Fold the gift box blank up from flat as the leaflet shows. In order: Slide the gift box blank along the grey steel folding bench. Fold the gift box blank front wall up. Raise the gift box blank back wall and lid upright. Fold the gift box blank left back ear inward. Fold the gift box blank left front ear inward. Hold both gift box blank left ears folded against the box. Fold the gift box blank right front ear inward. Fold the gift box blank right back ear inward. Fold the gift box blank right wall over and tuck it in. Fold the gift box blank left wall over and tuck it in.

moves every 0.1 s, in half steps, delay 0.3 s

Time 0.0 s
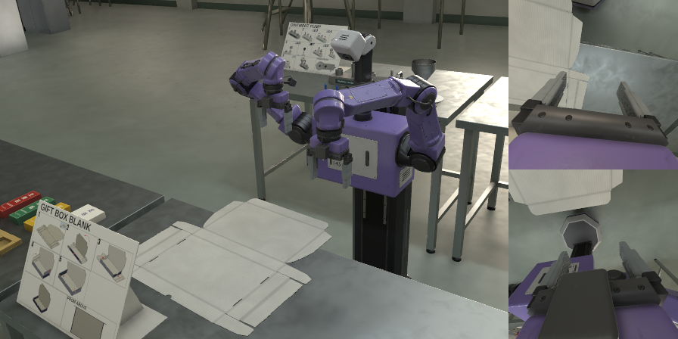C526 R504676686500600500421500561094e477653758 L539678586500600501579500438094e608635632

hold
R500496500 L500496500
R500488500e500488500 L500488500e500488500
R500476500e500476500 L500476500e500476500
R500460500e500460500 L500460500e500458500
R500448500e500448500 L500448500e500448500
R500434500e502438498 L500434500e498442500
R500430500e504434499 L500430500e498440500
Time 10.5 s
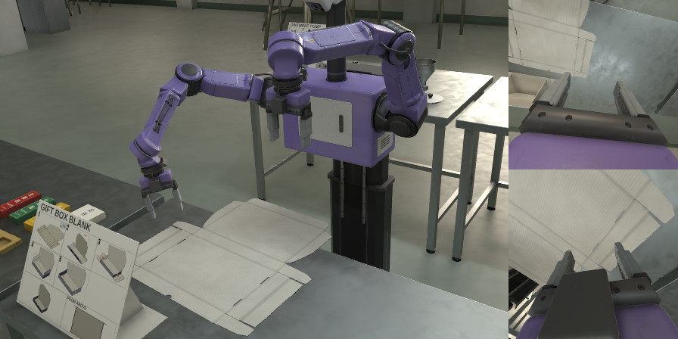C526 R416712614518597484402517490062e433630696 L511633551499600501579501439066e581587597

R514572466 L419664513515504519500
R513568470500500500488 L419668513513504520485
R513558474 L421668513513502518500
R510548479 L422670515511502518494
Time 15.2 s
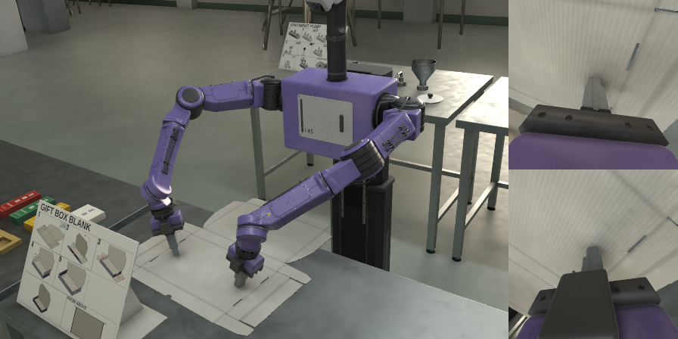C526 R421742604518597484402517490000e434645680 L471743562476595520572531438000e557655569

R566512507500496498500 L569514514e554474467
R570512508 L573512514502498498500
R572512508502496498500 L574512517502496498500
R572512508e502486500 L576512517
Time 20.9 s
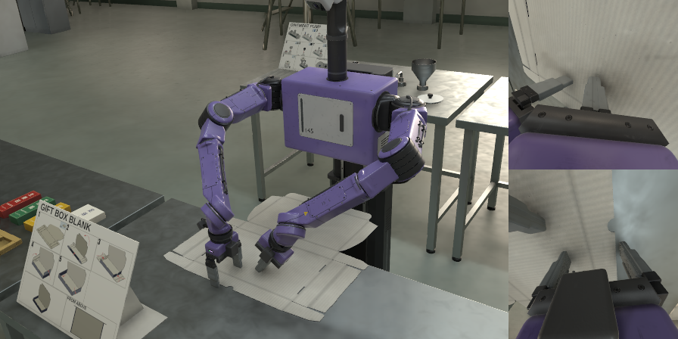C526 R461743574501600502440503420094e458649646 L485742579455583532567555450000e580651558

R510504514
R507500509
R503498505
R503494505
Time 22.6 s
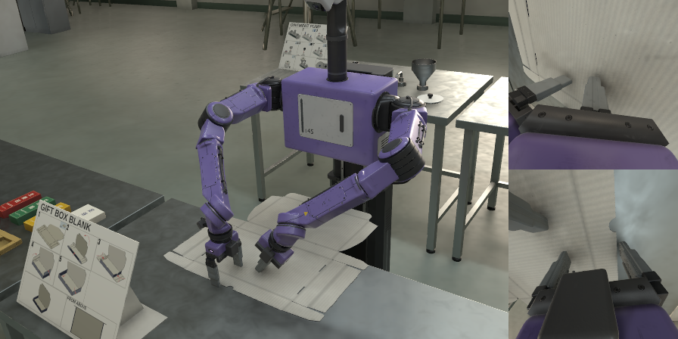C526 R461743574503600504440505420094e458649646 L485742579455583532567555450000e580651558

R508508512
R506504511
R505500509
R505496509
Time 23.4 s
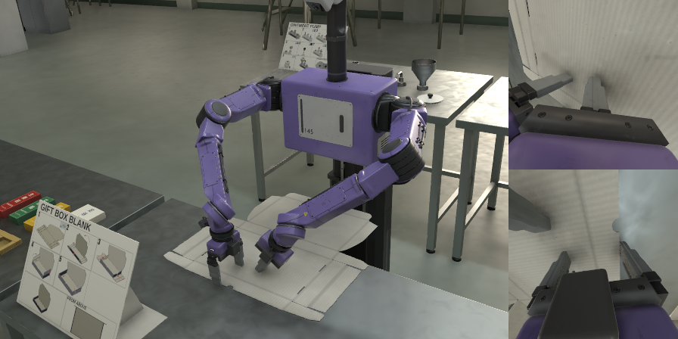C526 R462743575502600502441503420094e457647647 L485742579455583533567555450000e580651558

R505494509
R505494509
R505494509
R505496507
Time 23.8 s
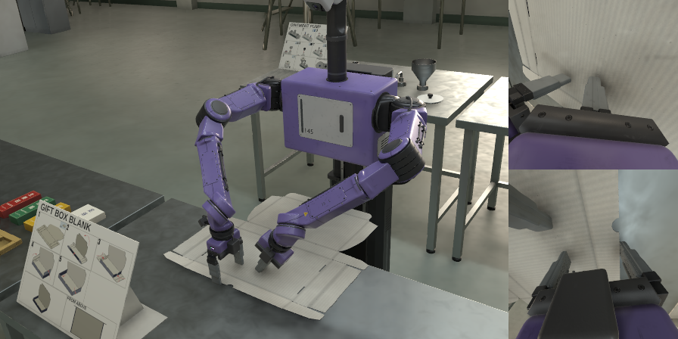C526 R462741575502600503441503420094e456646647 L485742579455583533567555450000e580651558

R505494507
R505494507
R507492507
R507492509
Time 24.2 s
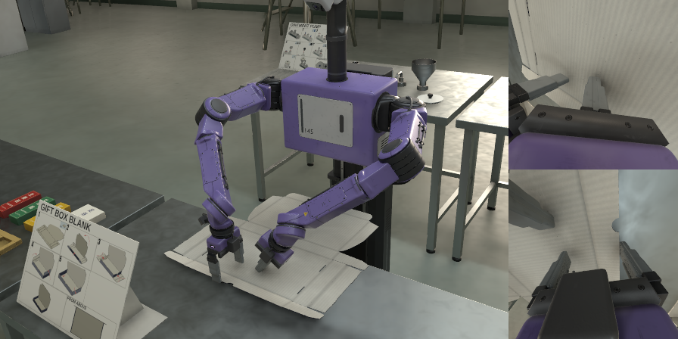C526 R462740575502600503440503420094e456646647 L485742579455583533567555450000e580651558

R507490509
R508488512
R508486512
R510486514
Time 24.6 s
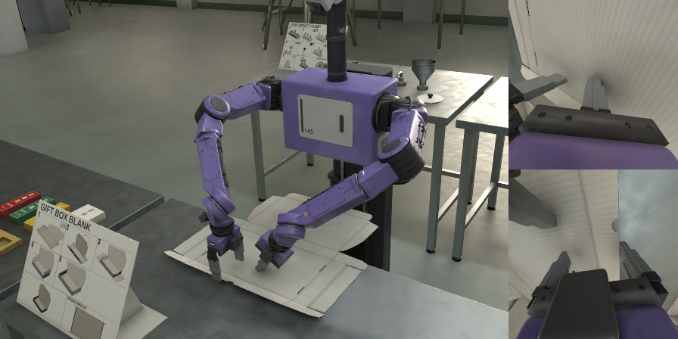C526 R463739576502600503440503420094e456644648 L485742579455583533567555450000e580651558

R511484516
R513486516e487488514
R515488521e487486514
R518492523
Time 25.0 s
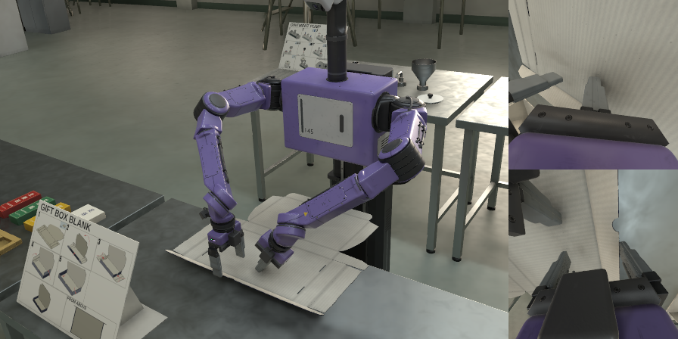C526 R464736577502600503440503420094e455642649 L485742579455583533567555450000e580651558

R521496530
R526504535
R528510539
R528514539
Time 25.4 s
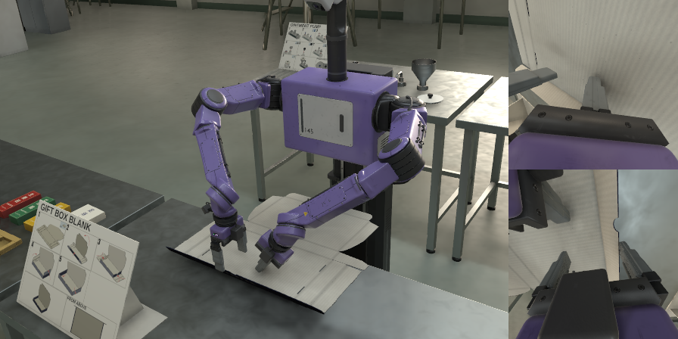C526 R466733580502600502440503420094e453639651 L485742579455583533567555450000e580651558

R526516537
R525520535
R523528532
R520534528
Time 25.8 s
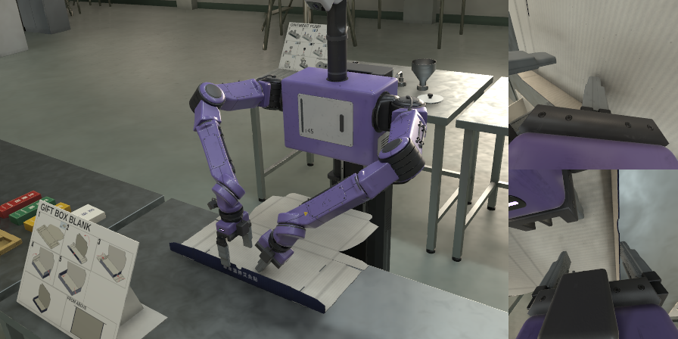C526 R470733585502600502440503420094e452636653 L485742579455583532567555450000e580651558

R515536521
R508530514
hold
hold
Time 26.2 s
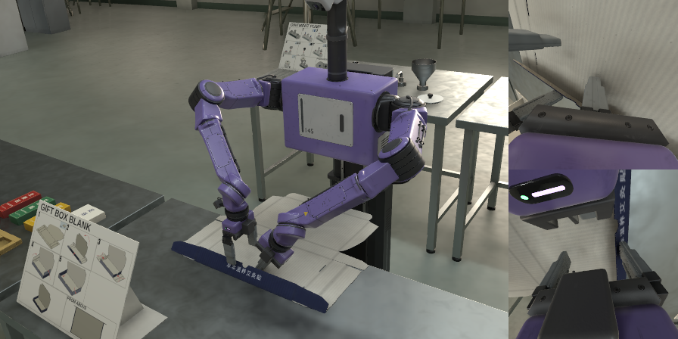C526 R473736590502600502440503420094e451634654 L485742579455583532567555450000e580651558

R501516504
hold
hold
hold
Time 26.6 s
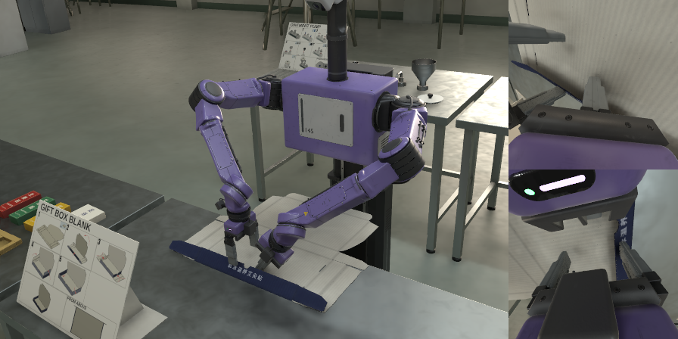C526 R474737591501600502440502420094e452634654 L485742579455583532567555450000e580651558

hold
hold
hold
hold
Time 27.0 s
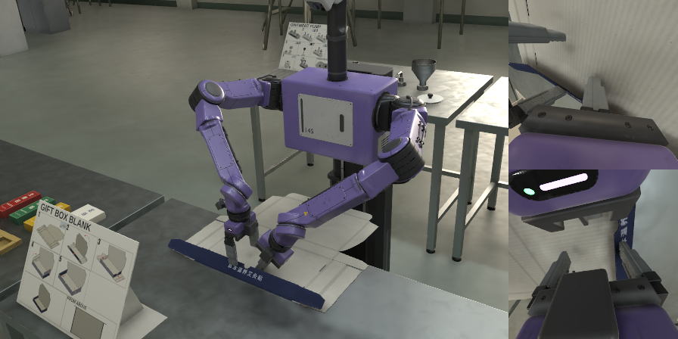C526 R474738591501600502440502420094e452634654 L485742579455583532567555450000e580651558

R496498497e495506503
R493480493e495500505
R491458490
R491444490501496494490 L500522498
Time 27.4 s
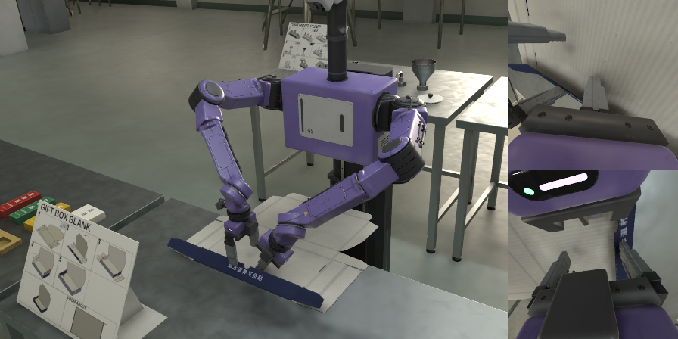C526 R474738591501600502440502420094e452634654 L485742579455583532567555450000e580651558

R497448495489484482500 L500510500
R501464504474468465489 L502494500501496496500
R506476511456454450500 L510472500511484496500
R509480518443446442487e405580638 L520450499523468494500e538470490
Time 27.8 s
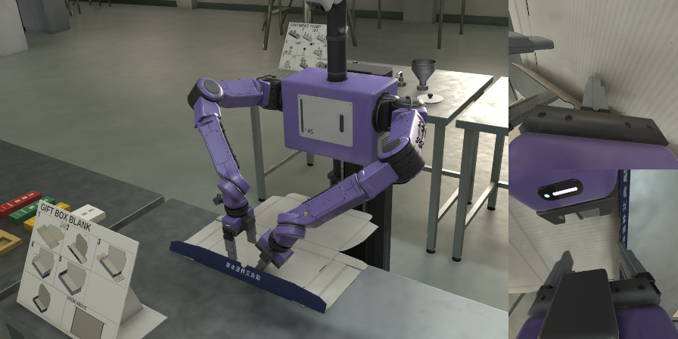C526 R473731590503600503441504419084e451633655 L485742579455583532567555450000e580651558

R514478523433444442500e416602650 L535428496540448493500e569468485
R515476529427450441487 L550420492557432489500e590470485
R516472547423462440500 L564430481569422485500e608492486
R513468567426476435488 L572448470580418483500e615506491
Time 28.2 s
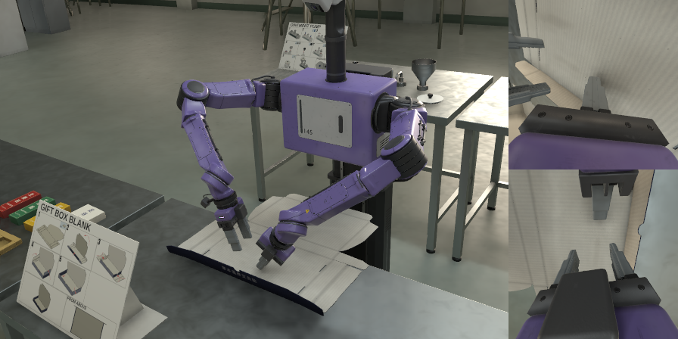C526 R474727591530594485462498408060e440637669 L487738579454582534572557460000e582648557

R513462602437494426500 L578470461587418480500e622530497
R514454632451510419490 L580484457591420479500
R515448661473520410500 L583498451595424478500
R516444677492524403493 L582510445595430476500
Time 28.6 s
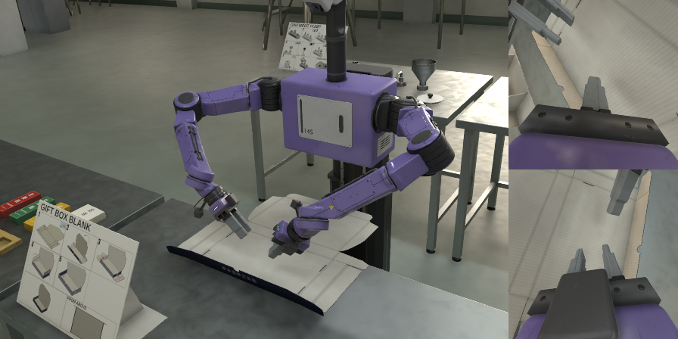C526 R477723598562568462476471407035e431654694 L496728576444573541582555513000e597645555

R517444686511520400500 L574534437589442479500
R516444689521516398493 L558554435576456485500
R514452693529510399500 L536568441550472492500
R511462695533506402496 L516572452529486499500
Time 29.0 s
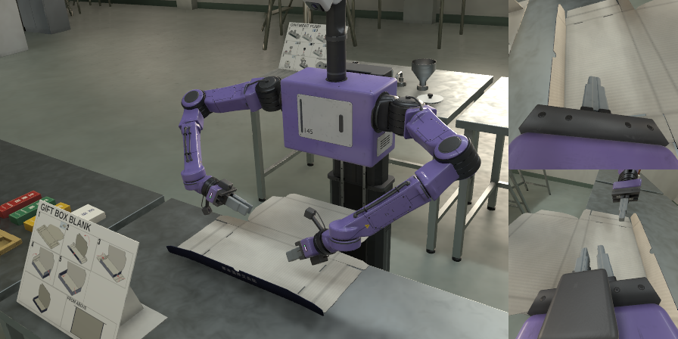C526 R479715623580528448454474415018e434662723 L509727568434557549570525567000e614651556

R509486696534504410500 L505560470
R506514694530504420495 L501548484
R499560674522510441500 L499536494
R491604649514520464500 L500526498
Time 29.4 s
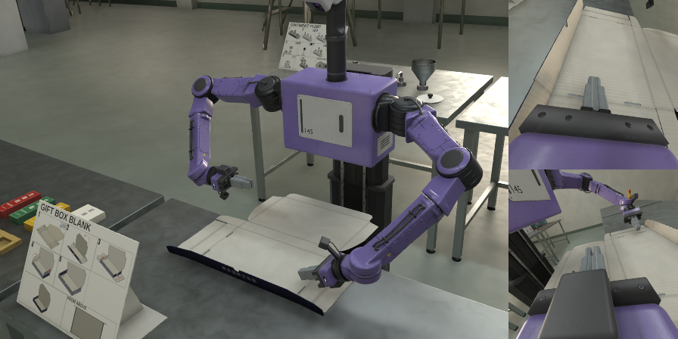C526 R481708656581490443445519419004e445653746 L515738559428546553559500580000e615662557

R484648605505530495500 L502526500
R483676562497538518500
R495690519492542533500e474616427
R515686484492544537500
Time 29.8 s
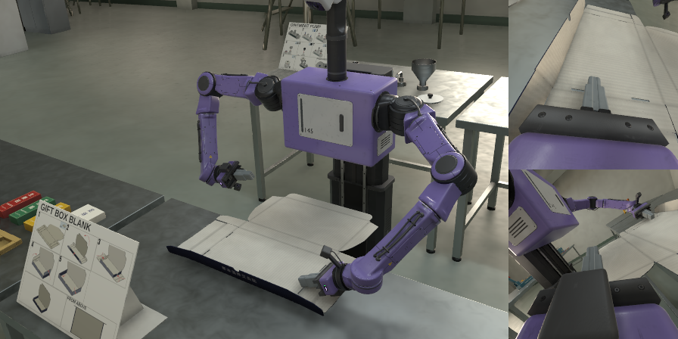C526 R481717679573477436446539425000e447652749 L514740558427544553559501581000e613664557

R548646443495534532500
R576596412496524522500
R584548401
R579520408 L504526501
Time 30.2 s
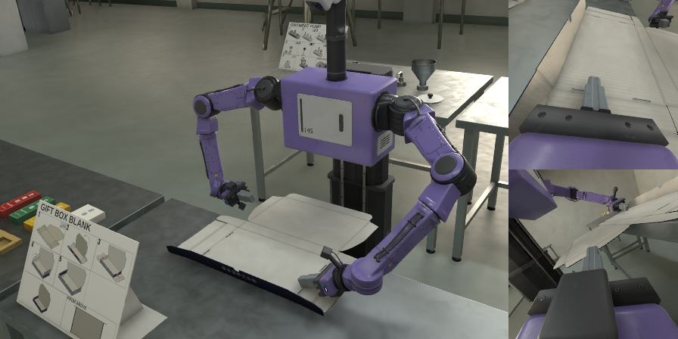C526 R480745683560483422426526438000e442668738 L514740558427543553559501581000e613664557

R551506438
R528502464
hold
hold
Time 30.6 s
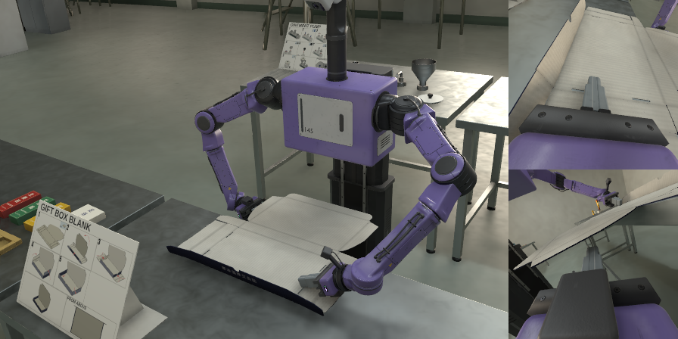C526 R492754669555486418420520443000e443680730 L514740558427543553559501581000e613664557

R499500496
hold
hold
hold
R497500493
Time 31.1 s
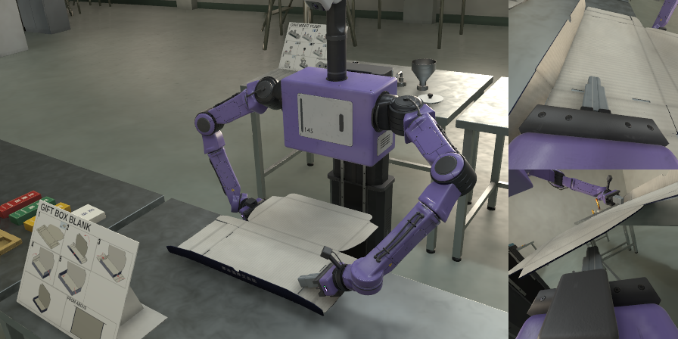C526 R495754667555487418420520443000e443682729 L514740558427543553559501581000e613664557

hold
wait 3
R497474495502500500500
R497446493504500501500
R494416489510500504500
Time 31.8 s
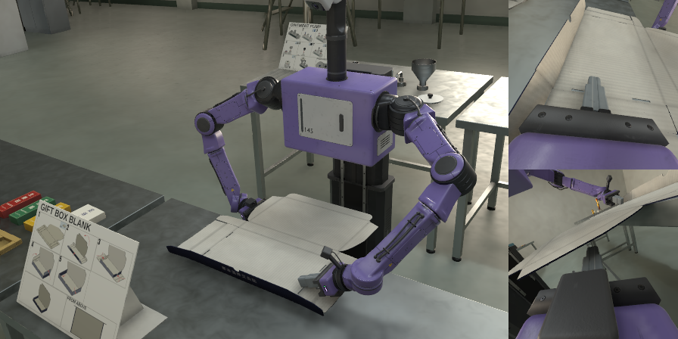C526 R494753667555487418420520443000e443682729 L514740558427543553559501581000e613664557

R489400484515500507500
R480392472519498509500
R472390461520496514500
R463400445516492525500
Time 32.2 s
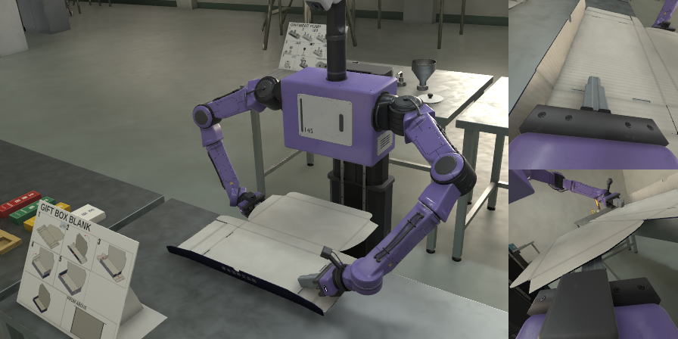C526 R494746666555489417420521444000e442676732 L514740558427543553559501581000e613664557

R453414431509488540500
R443432419504484549500
R436446410501480551500
R435458408504482537500
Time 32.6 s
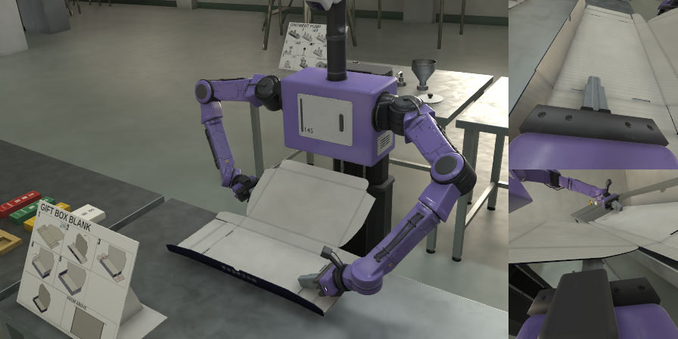C526 R490729661558503418419519444000e444657745 L514740558427543553559501581000e613664557

R434466410506488521500
R436476412509494510500
R439486417511496504500
R442496421516496503500
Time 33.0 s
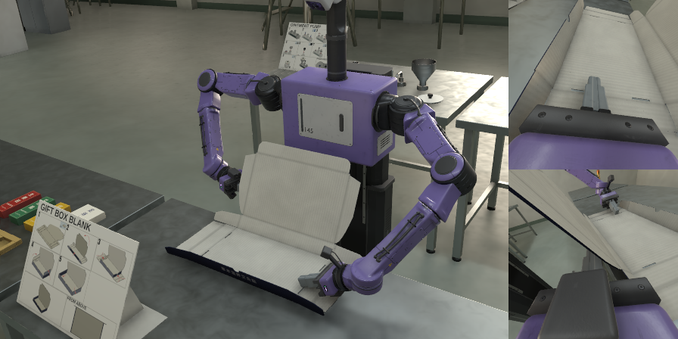C526 R481720648563519425423500436000e447651749 L514740558427543553559501581000e613664557

R449504428519494505500
R458520436529490519500
R469534442535488534500
R480550450536490549500e479516456
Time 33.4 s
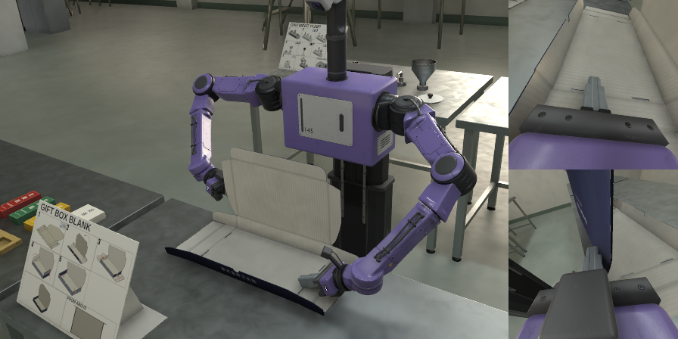C526 R472718636565525428425502433000e443654744 L514740558427543553559501581000e613664557

R491562456533492556500
R504566464533492558500
R514564468533490558500
R517556472529490554500
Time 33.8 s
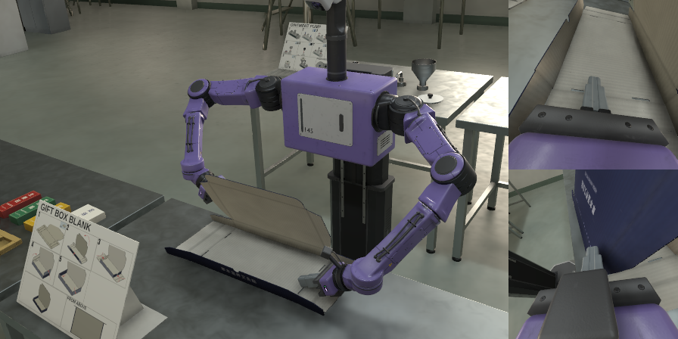C526 R468723628563548438430501429000e439657736 L514740558427543553559501581000e613664557

R512548476526492547500
R508538479520492536500
R505532483516494525500
R505526485
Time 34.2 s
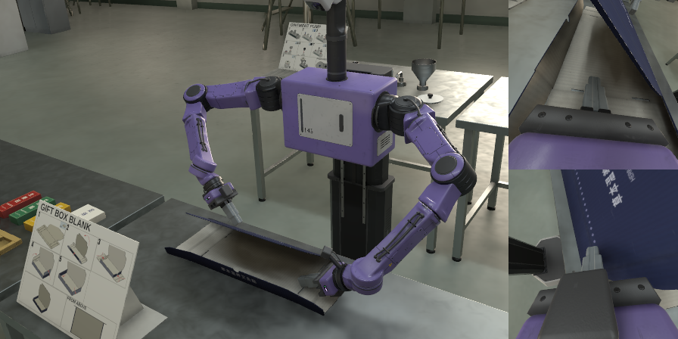C526 R470732624545576453435492424000e435659726 L514740558427543553559501581000e613664557

hold
hold
R506514491502498498500
hold
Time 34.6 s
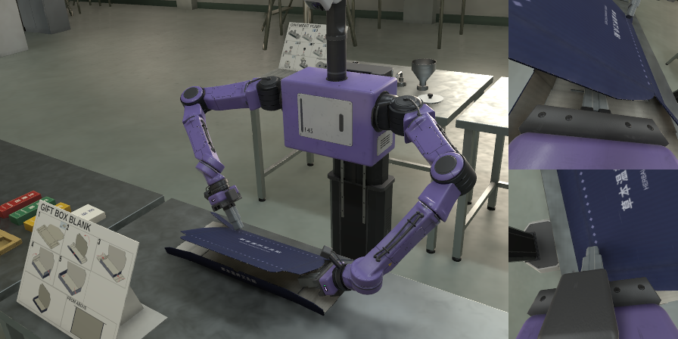C526 R470735623537583458438489422000e433659721 L514740558427543553559501581000e613664557

hold
hold
hold
hold
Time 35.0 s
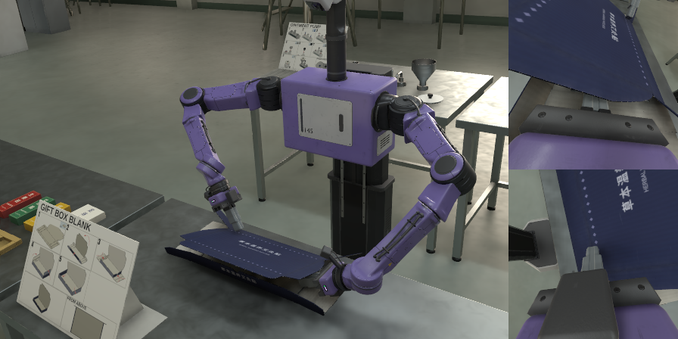C526 R470735622536584459438489422000e433659720 L514740558427543553559501581000e613664557

hold
hold
hold
hold
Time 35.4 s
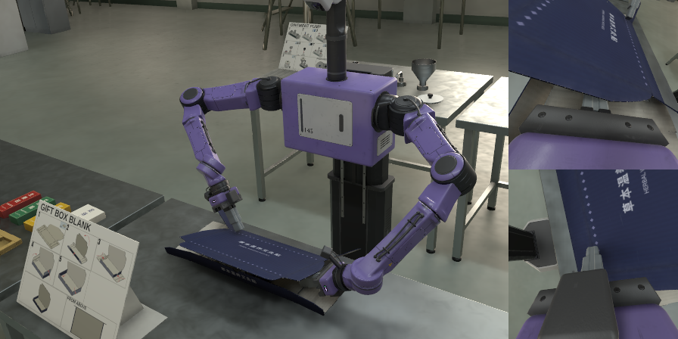C526 R470736622537584459438489422000e433659720 L514740558427543553559501581000e613664557

hold
hold
hold
hold
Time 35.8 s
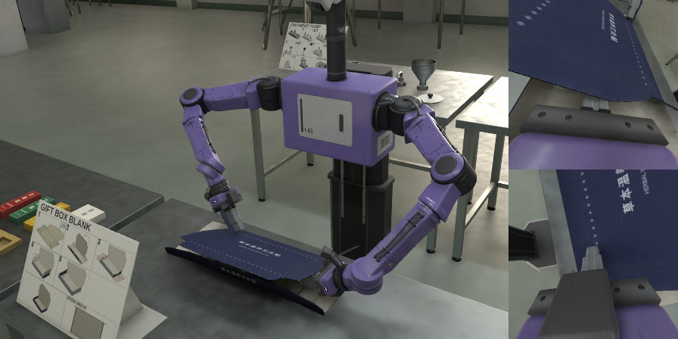C526 R470736622537584459438489422000e433659720 L514740558427543553559501581000e613664557

hold
hold
hold
hold
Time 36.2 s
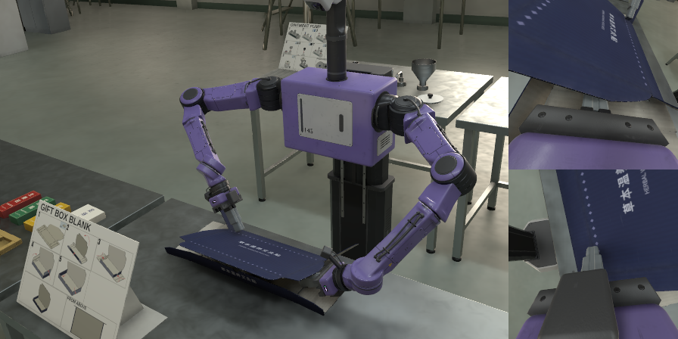C526 R470736622537584459438489422000e433659720 L514740558427543553559501581000e613664557

R499494504492504485500
R496478511485508471500
R486458520474512453500
R475442526466514439500
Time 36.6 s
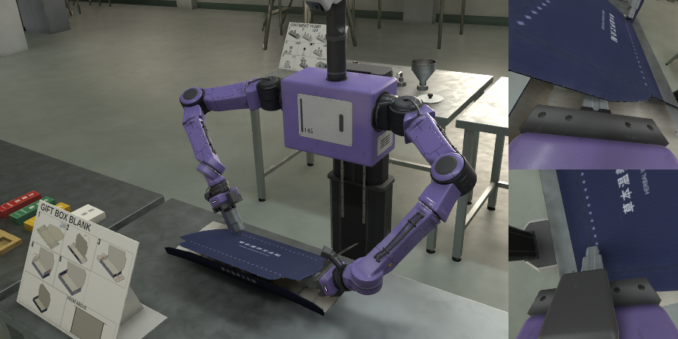C526 R470736622537583459438489422000e433659720 L514740558427543553559501581000e613664557

R473430528461514432500
R481424529461514432500
R496432534460514438500
R511446540460514449500
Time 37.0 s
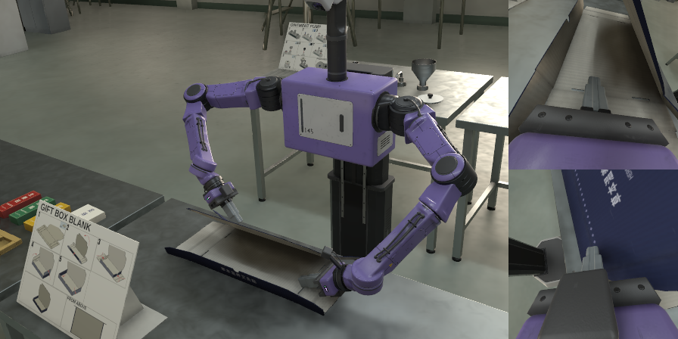C526 R470729626553567447433495426000e435658729 L514740558427543553559501581000e613664557

R519466544466514464500
R523482543473512479500
R524494539482508489500
R525498535489504496500
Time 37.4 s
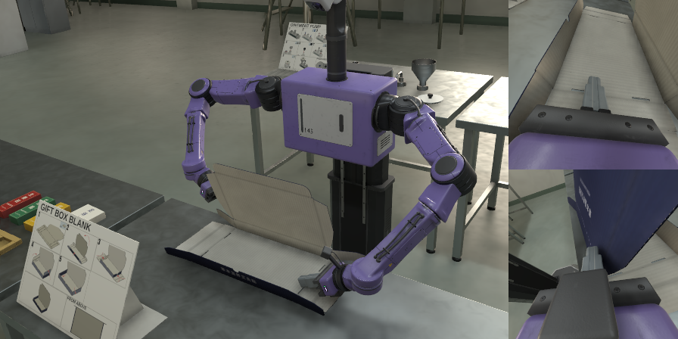C526 R470719632565536433427503431000e440656738 L514740558427543553559501581000e613664557

R523502530492502497500
R520502526494502497500
R518506523
R517506521496502497500
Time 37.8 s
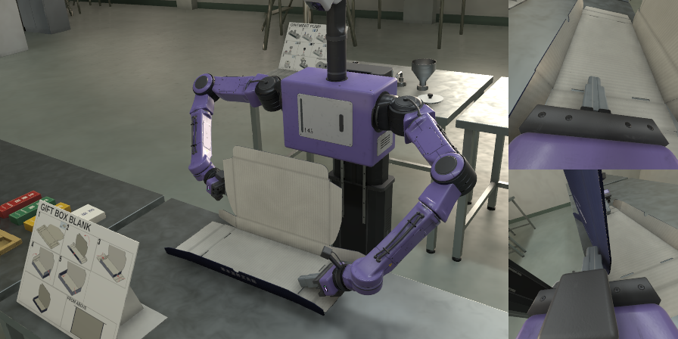C526 R474718638564524427425501434000e443654744 L514740558427543553559501581000e613664557

R519508521
R516510523498500500500
R510516538505498507500
R500520557515494519500e527462531 Le494502499
